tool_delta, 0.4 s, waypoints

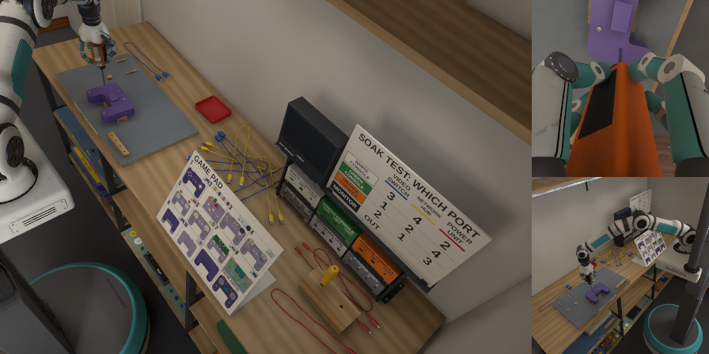R -468 958 1240, 0 100 0, -100 0 6, 41, tips 0 -29 146, 26 -10 146, 18 23 146, -17 22 146, -25 -10 146. Base. Camera 1983, 13 78 62, 99 -17 0

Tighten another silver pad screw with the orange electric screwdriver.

R519551498500500500485t499531482i461505474m496475489r510470483l539509472 B500500500
